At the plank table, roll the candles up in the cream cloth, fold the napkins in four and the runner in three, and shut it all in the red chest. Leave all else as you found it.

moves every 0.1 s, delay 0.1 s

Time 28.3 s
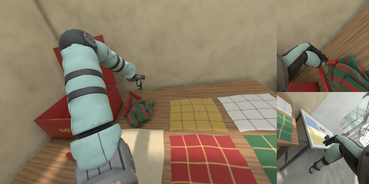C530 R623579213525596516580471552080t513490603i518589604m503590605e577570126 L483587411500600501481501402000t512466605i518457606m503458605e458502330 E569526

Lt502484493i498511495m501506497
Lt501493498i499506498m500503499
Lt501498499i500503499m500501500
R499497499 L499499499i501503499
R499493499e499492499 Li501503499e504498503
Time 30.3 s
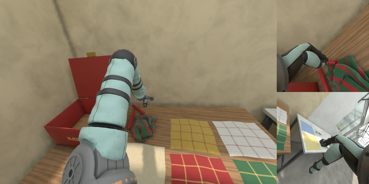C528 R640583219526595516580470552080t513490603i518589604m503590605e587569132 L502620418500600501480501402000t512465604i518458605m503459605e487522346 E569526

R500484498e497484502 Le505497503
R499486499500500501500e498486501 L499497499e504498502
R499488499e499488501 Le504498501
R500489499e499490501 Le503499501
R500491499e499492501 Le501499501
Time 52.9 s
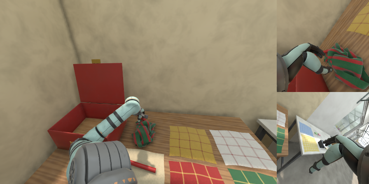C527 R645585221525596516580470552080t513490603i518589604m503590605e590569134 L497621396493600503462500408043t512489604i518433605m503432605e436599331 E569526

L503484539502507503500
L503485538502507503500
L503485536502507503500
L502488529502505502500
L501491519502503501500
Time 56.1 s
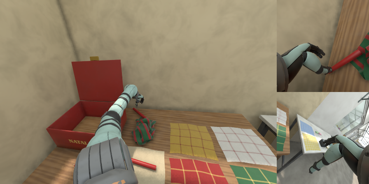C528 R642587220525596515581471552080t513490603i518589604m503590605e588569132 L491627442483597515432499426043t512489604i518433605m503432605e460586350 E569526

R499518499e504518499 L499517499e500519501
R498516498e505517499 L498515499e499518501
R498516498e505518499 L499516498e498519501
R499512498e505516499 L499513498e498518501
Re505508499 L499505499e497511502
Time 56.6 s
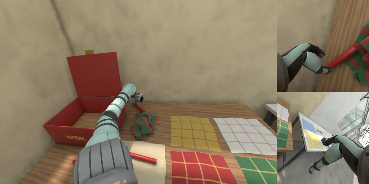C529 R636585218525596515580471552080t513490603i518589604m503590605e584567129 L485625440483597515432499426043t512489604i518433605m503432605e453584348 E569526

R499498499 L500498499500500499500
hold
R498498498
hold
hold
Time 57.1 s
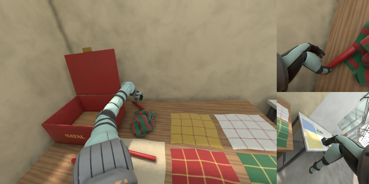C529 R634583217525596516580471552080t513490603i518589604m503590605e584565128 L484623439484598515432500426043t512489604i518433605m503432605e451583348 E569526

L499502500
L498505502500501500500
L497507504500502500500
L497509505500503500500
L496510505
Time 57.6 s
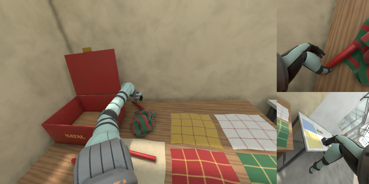C529 R634583217525596516580471552080t513490603i518589604m503590605e584565128 L483627441484598515430500428043t512489604i518433605m503432605e454583349 E569526

L497511505501502500500
L498512503
L499513501
L499511500
L499507499
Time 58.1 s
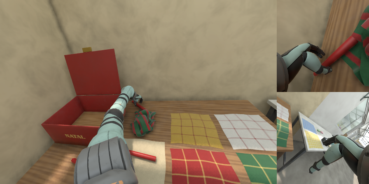C529 R634583217525596515580471552080t513490603i518589604m503590605e583565128 L482634443485598516429500430043t512489604i518433605m503432605e460584350 E569526

L499503499
hold
hold
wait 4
L500497498
hold
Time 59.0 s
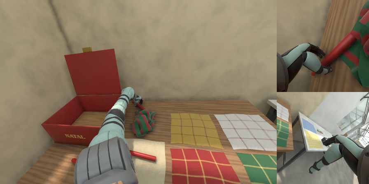C529 R634583217525596515580471552080t513490603i518589604m503590605e584565128 L482636444485598516429500430043t512489604i518433605m503432605e460585350 E569526

L499498499
L499498499
hold
L499499499
L499500499
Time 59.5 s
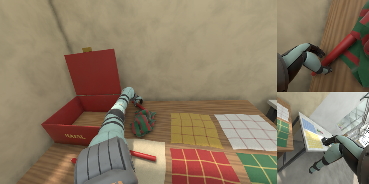C529 R634583217525596515580471552080t513490603i518589604m503590605e584565128 L482636444485598516429500430043t512489604i518433605m503432605e460584350 E569526

L500500498
L500501498
L500501499
L500500499
L499500499
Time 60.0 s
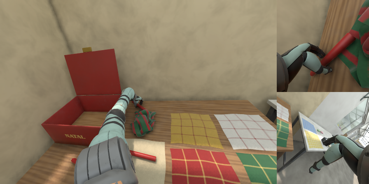C529 R634583217525596515580471552080t513490603i518589604m503590605e584565128 L482637444485598516429500430043t512489604i518433605m503432605e461585350 E569526

L499501499
L499502499
L499498499500500500500i500499501
hold
L499499499
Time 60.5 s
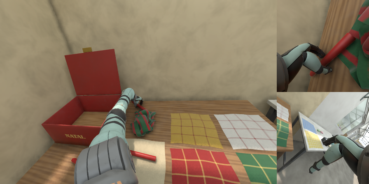C529 R634583217525596516580471552080t513490603i518589604m503590605e584565129 L482637444485598516429501430044t512489604i518432605m503432605e461585351 E569526

hold
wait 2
Lt500499500i500501499m500501500
Lt500495500i500505499m500504500
Li500505500
L499499498500500501500t500495500m500504500
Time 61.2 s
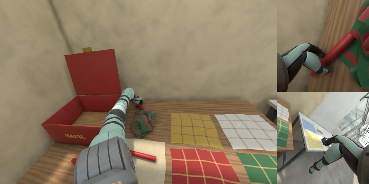C529 R634583217525596516580471552080t513490603i518589604m503590605e584565128 L482637444485598516429501430040t513487604i518434605m503434605e461585350 E569526

Lt500496500i500505500m500504500
Lt500496500i500505500m500504501
Lt500496500i500506500m500504501
Lt500496500i500505500m500505500
Lt500496500i500506500m500506500
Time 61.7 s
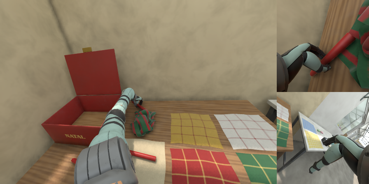C529 R634583217525596516580471552080t513490603i518589604m503590605e584565128 L482637444485597516429501430029t513481605i517438606m503440606e461585350 E569526

Lt500496500i500506500m500506500
Lt500498500i500507500m500505500
Lt500501500i500507500m500500499
Li500508499
L499500499i501508499
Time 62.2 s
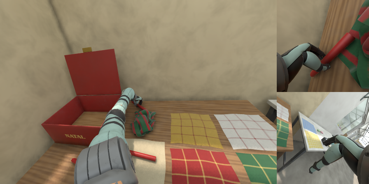C529 R634583217525596516580471552080t513490603i518589604m503590605e583565129 L482637444485597516429501430023t513480605i517444606m503444606e461585350 E569526

Li501508499
Lt500498499i500504499
Lt501486497i499507497m501503499
Lt502476493i499513495m501507498
Lt503472490i499517493m501508497
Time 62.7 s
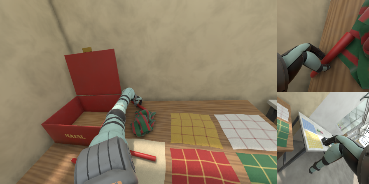C529 R634583217525596516580471552080t513490603i518589604m503590605e583565128 L482637444485597516429500430019t513478604i517449605m503445605e461585351 E569526

Lt503475490i499518492m500508497
Lt503475490i499519492m500509497
hold
Lt502478492i501518493m500506498
Lt502476491i502519492m500506498
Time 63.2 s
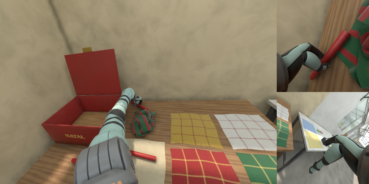C529 R634583217525596516580471552080t513490603i518589604m503590605e584565128 L482637444484597516429500430016t513476604i515449605m503447604e461585350 E569526

L499499499t502475490
hold
Lm500508497
hold
hold
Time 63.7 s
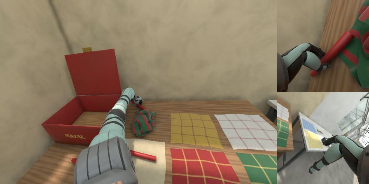C529 R634583217525596516580471552080t513490603i518589604m503590605e584565129 L482637444485597516429500430015t513476604i521450605m503446605e461585351 E569526

hold
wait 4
Lt504474490
hold
hold
L499499498499500500500
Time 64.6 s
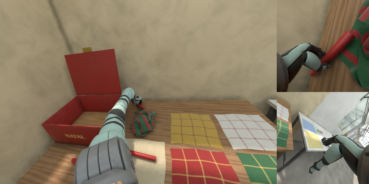C529 R634583217525596516580471552080t513490603i518589604m503590605e584565128 L482637444485597516429500429015t512476604i521451605m503446605e461585351 E569526

L499498498498500499500
L500497498t505474490m501509496
L500495498499500499500t505477492i496515494m501508497
L500493498498499498500t505482494i496512495m500506497
L500493498
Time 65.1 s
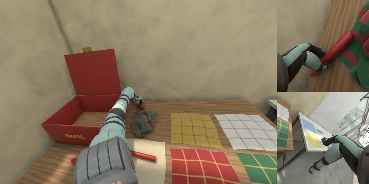C529 R634583217525596515580471552080t513490603i518589604m503590605e584565128 L482636443487598513430500429015t514477604i520450605m504447605e462583351 E569526

L500494498499499499500
L500494498498500499500t502481494m500504498
L500494498499500499500t501479493i498515494m500505498
L500495499500500499500t501476491i498517493
Lt502474490i498518493m500506498
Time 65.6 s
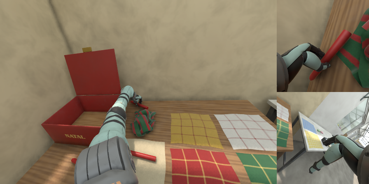C529 R634583217525596515580471552080t513490603i518589604m503590605e584565128 L482634443488599511430500429015t515476604i518450605m503447604e462582351 E569526

L499497498
L499497498i499518492
Lt502475490m501507497
hold
hold
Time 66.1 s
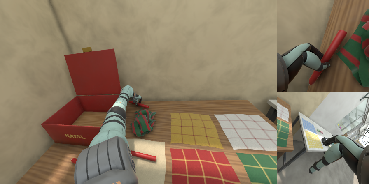C529 R634583217525596515580471552080t513490603i518589604m503590605e584565128 L482634443489599511430500429014t515476604i513449605m504449604e462582351 E569526

Lt501475490m500505498
hold
hold
hold
L502498498499497499500t499477492i503516494m501504499
L504498498499494498500t498481493i503514495m501503499
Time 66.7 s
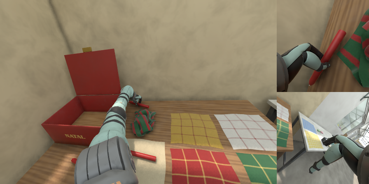C529 R634583217525596515580471552080t513490603i518589604m503590605e584565128 L482634443489599510430500428014t515476604i513449605m503449604e462582351 E569526

L505498498499492498500t498484495i503512496m500502499
L506498498499491498500t499486495i502511496
L507498499499491497500t500487496i501510496
L507498498499491497500t501488497i500509497
L506498498499491497500t502489497m500503499
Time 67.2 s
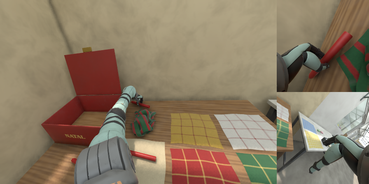C529 R634583217525596515580471552080t513490603i518589604m503590605e584565128 L486634443492599506443500418016t511476604i517450605m503446605e462584351 E569526

L506498498499491497500
L507497498498491497500t502489497
L507497499499491498500
L507498499499491498500
L506498498499491497500
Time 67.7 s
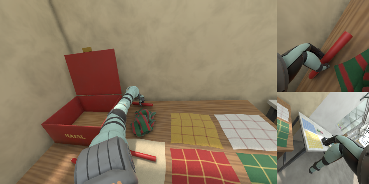C529 R634583217525596515580471552080t513490603i518589604m503590605e584565128 L490635443496600502458500409016t512477604i517449605m503446605e463585350 E569526

L505497498499493498500
L503498498499496499500
hold
hold
Lt502490498i500508498
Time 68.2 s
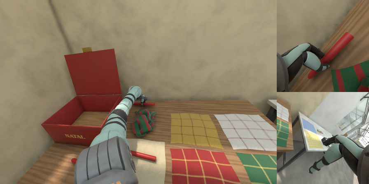C529 R634583217525596515580471552080t513490603i518589604m503590605e583565128 L492635442498600500467500406016t512477604i517449605m503446605e463586350 E569526

hold
L500496498
L501490498
L502482497500499500500
L504477494500498499500
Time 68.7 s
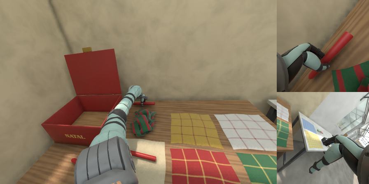C529 R634583217525596515580471552080t513490603i518589604m503590605e583565128 L493631442498600500467500406016t512477604i517449606m503447605e462585350 E569526

L506474490500497499500
L506474488500495499500
L506475486500494499500
L506476484500493499500
L506478482500493499500t502489497i500508497m500502499
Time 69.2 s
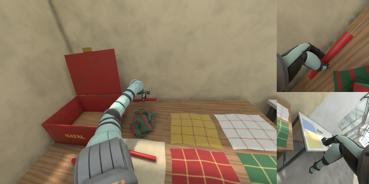C529 R634583217525596515580471552080t513490603i518589604m503590605e584565128 L496619436499600501477501403016t512477604i517449606m503447605e454584349 E569526

L504481478500492499500
L502485475499491499500
L501489474499491500500
L500493474499492500500
L499495478499494500500
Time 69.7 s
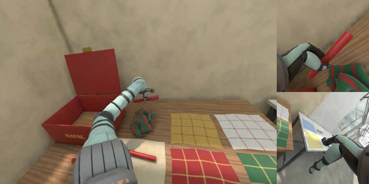C529 R634583217525596515580471552080t513490603i518589604m503590605e584565128 L498612423500600501493501400016t513477604i518450606m503446605e446585346 E569526

L499496484499496500500
L500498492
L500498497500499500500
L499498499
hold
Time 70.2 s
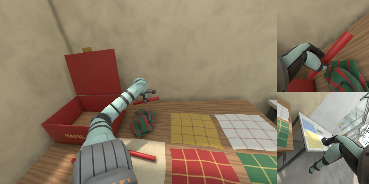C529 R634583217525596515580471552080t513490603i518589604m503590605e584565128 L498612419500600501497501400016t513477604i518450606m503446605e444585345 E569526

hold
hold
R499495498 L500495498
R499487498e498489500 L500487498e500489501
R498479498e496481501 L499479499e499479501
R498474498500500499500e496477502 L498474499500500499500e499475501
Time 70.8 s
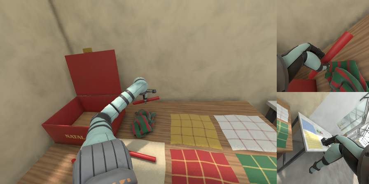C529 R636582218525596516580471552080t513490603i518589604m503590605e584564129 L500611420500600501497501400016t513477604i518450606m503446605e446584346 E569526

R498476498e497479502 L498475498e500477501
R500480499e497481503 L500478498e501479501
R502487500e496485503 L501484499500500501500e502481500
R501496499500500501500e497492502 Le502489500
R500500499 L500498499
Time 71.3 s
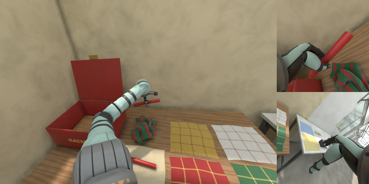C528 R642585220525596515580471552080t513490603i518589604m503590605e588566132 L506613422500600500497500400016t513477604i518450606m503446605e452585348 E569526

hold
Lt503490497
hold
L499497497
R499498498 L497499490500501500500
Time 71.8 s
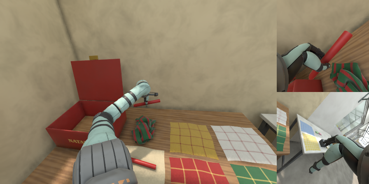C528 R642585220525596515580471552080t513490603i518589604m503590605e588566132 L506613422500600500497500400016t514477604i518449606m503446604e451585348 E569526

L495501481
L494503473500501500500
L494504468500502500500
L494505466
L493505466499501500500t500490498
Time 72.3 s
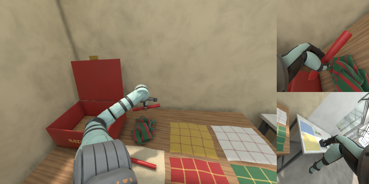C528 R642585220525596515580471552080t513490603i518589604m503590605e588566132 L503616407500600501494501400016t514477604i518449606m503447604e442589341 E569526

L493505466499502500500
L493506466
L493506466499501500500
L493507466499502500500
L492508466499503500500
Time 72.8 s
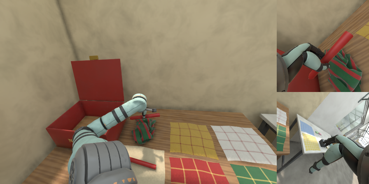C528 R642585220525596515580471552080t513490603i518589604m503590605e588566132 L499621389500600501491501400017t513477604i518450605m503446604e432593332 E569526

L492509467499503500500
L491510468500503500500
L491511468500504500500
L491513469499504500500
L491515471499504500500
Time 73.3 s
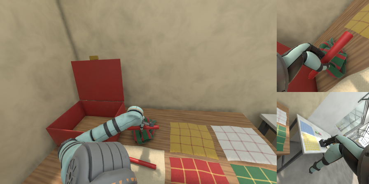C528 R642585220525596515580471552080t513490603i518589604m503590605e588566132 L495627372500600501484501401017t513477604i518450605m503446604e423597319 E569526

L492517472499505500500
L493519473499505500500
L493521475500506500500
L493523478500506500500
L495519483499505500500
